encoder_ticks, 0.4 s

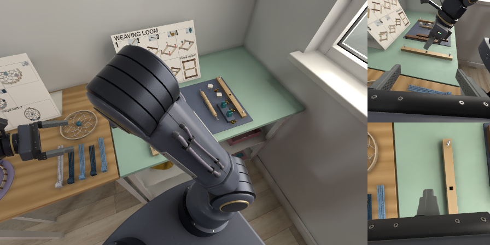R joints -58 48 -46 110 -3 21 39, 495 -85 103, 40 -11 -91, -24 -97 1, 0. L joints 34 45 33 86 24 68 67, 504 123 185, -8 -91 -41, -100 9 0, 110. Torso joints 482. Base. Head -35 56. Camera 31 -40 703, 46 -32 -83, -57 -82 0
1393,2594,1529,3296,2014,2282,2487,0,2434,2565,2419,3024,2316,2819,2810,110,482,0,0,2048,1650,2684

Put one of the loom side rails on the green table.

1417,2564,1520,3369,1999,2219,2462,40,2434,2565,2419,3024,2316,2819,2810,110,482,0,0,2048,1651,2684
